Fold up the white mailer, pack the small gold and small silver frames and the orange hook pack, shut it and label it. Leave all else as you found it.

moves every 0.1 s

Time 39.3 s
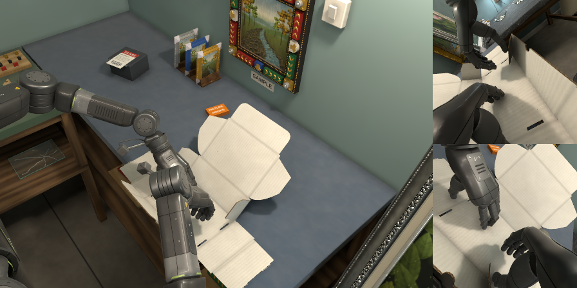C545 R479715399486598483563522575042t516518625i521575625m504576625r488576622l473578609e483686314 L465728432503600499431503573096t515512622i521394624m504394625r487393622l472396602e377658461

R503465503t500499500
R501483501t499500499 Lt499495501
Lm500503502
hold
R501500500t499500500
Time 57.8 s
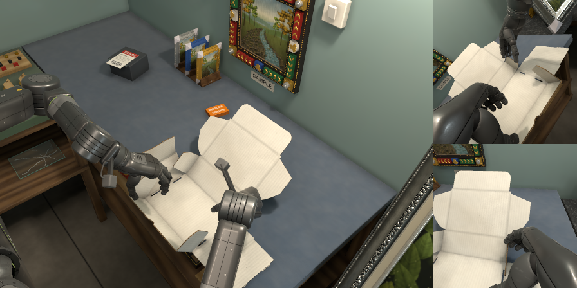C545 R507707403455580539583520552089t515495624i521600625m504599625r487600622l472598605e483689300 L453702406497600498407497465057t515489624i521418625m504417625r488417622l472414609e380661459

R488508501499500501500i500506499r500507499e498502498 L499557492498484505500e509531483
R491503501499500502500 L505551502495491511500e507519488
L511540508491496516500e510508491
R498501500i498501500r500501500 L511528509491498516500
R498501499 L507520506492501513500
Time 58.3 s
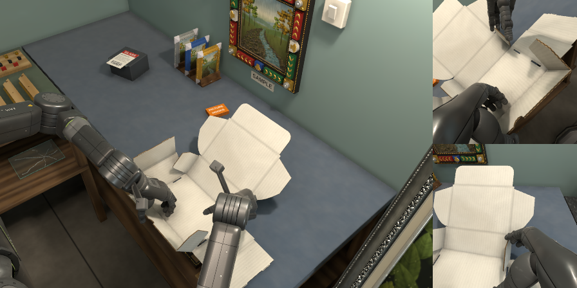C545 R504709404455580539583521552096t515488623i523606624m503608625r487607621l472604602e482689300 L456724406479597488416476451057t515490624i521418625m504417625r488417622l472414609e385670453

R493500494501500499500i497500500m501498500 L502511504496509507500
R487500490501500497500 L498505505498518503500
R483500487501500497500i497500500m502498500 L495505505500524501500i500496501
R483501487501500498500i497499500m502497501 L494505505500526501500m500498501
R483502487 L494505505500526502500i501495501m500497501
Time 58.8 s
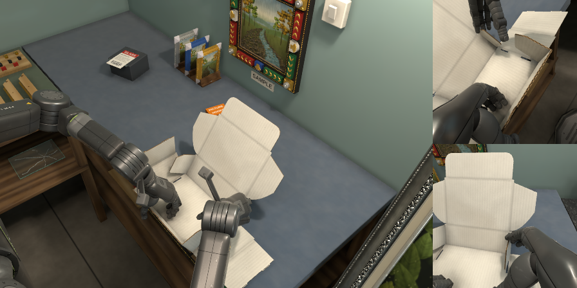C545 R499709400458581541584516552096t515488623i522606624m503608625r487607621l472604602e480691294 L456726408472596492408471476056t515490624i521420625m504418625r488417622l472414609e384668454

R483503487i497499500m502496501 L494505506500526502500
R483504488499499502500 L495506506500526502500t499499500i501496500
R484505488498499504500i497500500m502495501 L495506506500526502500i501496500e497491505
R485505488496499506500 L496506506500526502500
R486506489495500507500i497501499m502495501 L496506507501526502500t499499500m500498500
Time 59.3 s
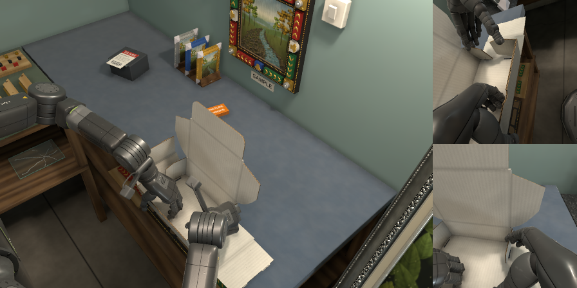C545 R492710394456580540583519553096t515488623i521604625m504608625r487607621l472604602e478692288 L456725411472596504405471515058t515489624i521416625m504417626r488417622l472414609e382664457

R490504493i497502499m502495501 L496506507501526502500i501498501
R495503497 L496506507501524503500i501499501
R497504498501499498500i496500500m502495501 L496506505501517503500i501500501m500500499
R497507498504500493500i495498500 Li501501501m500501500
R496508498506500490500m502495501 Li501502501
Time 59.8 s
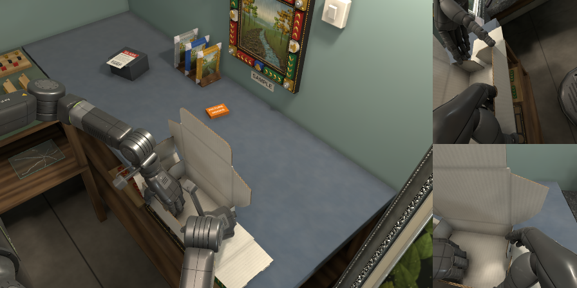C545 R490712392457581541583518553096t515488623i522607624m504606625r487607621l472604602e476693285 L457725414475596513414471543058t515489624i521415625m504416625r488417622l472414609e382662458

R496509498507500490500i495498500
R497509499507500490500m502496501 Li501502500m500501500
R497508499506500490500i495497500
R497506499504500493500i495496501 Li501502500
R498504500i495495501m503498501 Lt499500500
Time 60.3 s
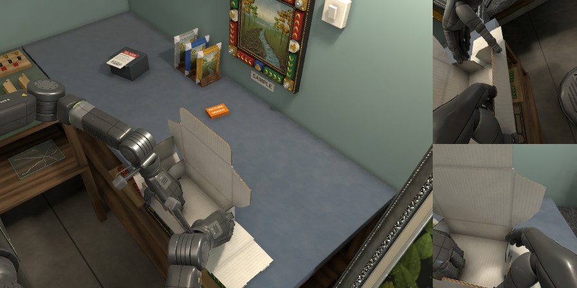C545 R489715392471582550584497554096t515487623i522607623m503605626r487607621l472604602e471697279 L457725414475596513414471543057t515489624i521416625m504417625r488417622l472414609e382662458

Ri495492502
Ri495491503 Li500502501
Ri495489503m503499500
Rt501501500i495489502m503500500 Lt498501500i500502500
Ri495488502
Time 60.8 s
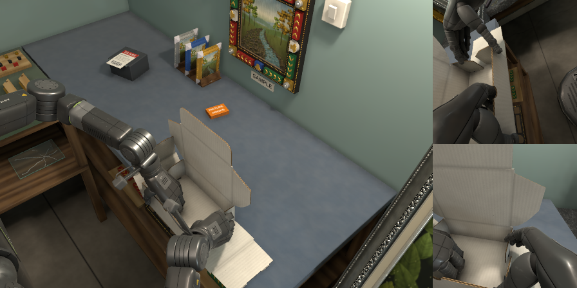C545 R489715392472582550584496553096t515487623i521602625m503604626r487607621l472604602e470697279 L457725413474596513414471543058t515489624i522417626m504417625r488417622l472414609e382662458

Rt500502501i495490502m504501500 Li500502500
Ri495489503m504502500
Ri495490502 Lt499499500
Rm504503500
Ri495494500 Li500502500
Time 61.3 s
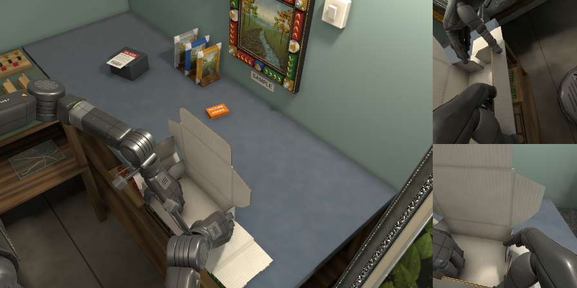C545 R489715392472582550584496553096t515488623i520592628m504605626r487607621l472604602e470697279 L456725413474596513414471543058t514490625i521417625m504417625r488417622l472414609e382662458

Ri496503498 L495501502
Ri496508497 L494485501
Ri497511497m504502500 L494466501t500499500
Ri497513496m504502499 L496446501t501500500
Ri497515495 L496442506499502499500i499500500e495471510
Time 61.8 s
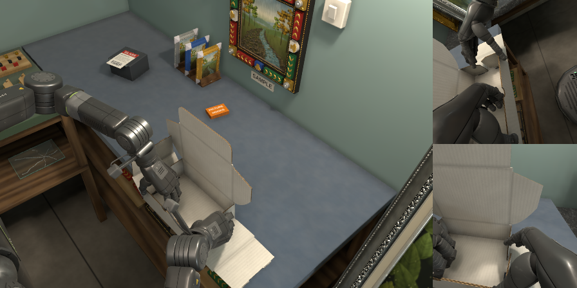C545 R489715392472582550584497553096t515488623i519595627m505610625r487607621l472604602e470697279 L454712414473595514415469543057t514489625i521418625m504417625r488417622l472414609e382657459

Ri498515495m503498500 L495447516495507494500e480476514
Ri498515495m503495501 L494458527490512489500i500499500
Rt500501500i499514495 L493469535486516485500
Ri499513495m502491502 L494475540485518482500
Ri498511495m502488503 L494479541484519481500
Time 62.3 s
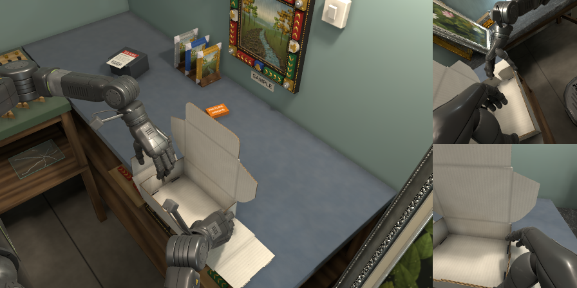C545 R489715392472582550584496553096t515488623i521606624m504614623r487607621l472604602e470697279 L453695427496600500423497564057t515489625i521418625m504417625r488417622l472414609e366652466

Rt500501500m502487503 L493482542485518481500
Ri497508496m502486503 L489486543484516482500
Rt500502500m503485503 L482493546484513482500
Rm503485502 L472504547484508484500
Rt500502500m503485502 L465517546486503487500e467515495
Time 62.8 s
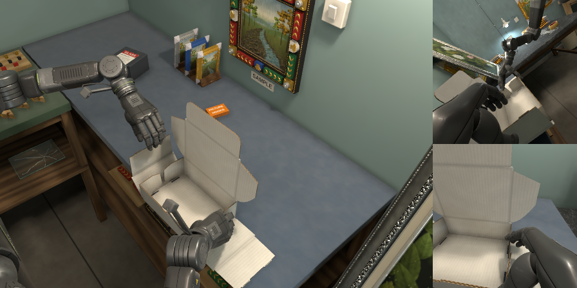C545 R489715392472582550584496553096t515489623i522606624m503609625r487607621l472604602e470697279 L446691448522594472443535574057t515489625i521418625m504417625r488417622l472414609e351660465

Rt500502500 L467530538489501491500
Rt501502500m503486502 L478535525492500493500
Rt501502501i495508496m504487502 L498532501
Rt501502501m504487502 L516522481499500500500
L527509467
